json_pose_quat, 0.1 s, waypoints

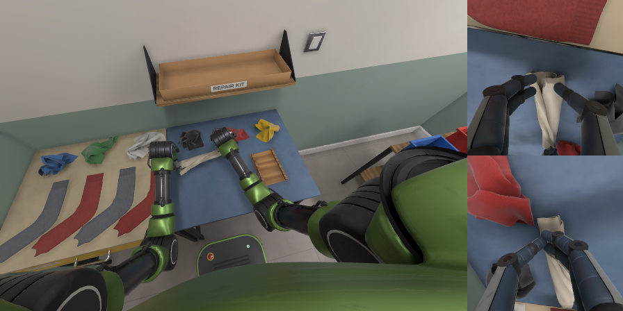R 633 -69 832, 14 0 -99, -99 0 -14, 0, tips 0 -6 146, 12 2 147, -12 4 147. L 571 169 851, 0 0 -100, 100 7 0, 26, tips 0 22 145, 12 -21 146, -12 -21 147. Base. Camera 101 -16 1604, 51 -12 -85, -23 -97 0
{"right": {"position": [0.633, -0.069, 0.832], "rotation": [0.051, -0.707, 0.704, -0.050], "gripper": 0.000, "thumb": [0.000, -0.006, 0.146], "index": [0.012, 0.002, 0.147], "middle": [-0.012, 0.004, 0.147]}, "left": {"position": [0.571, 0.169, 0.851], "rotation": [0.000, -0.682, -0.732, 0.001], "gripper": 0.026, "thumb": [0.000, 0.022, 0.145], "index": [0.012, -0.021, 0.146], "middle": [-0.012, -0.021, 0.147]}, "base": [0.000, 0.000, 0.000]}

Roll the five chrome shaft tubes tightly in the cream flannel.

{"right": {"position": [0.632, -0.068, 0.832], "rotation": [0.047, -0.707, 0.704, -0.049], "thumb": [0.000, 0.013, 0.136], "index": [0.012, -0.012, 0.140], "middle": [-0.012, -0.010, 0.140]}, "left": {"position": [0.560, 0.167, 0.843], "rotation": [-0.003, -0.681, -0.732, 0.000], "gripper": 0.027, "middle": [-0.012, -0.021, 0.146]}}
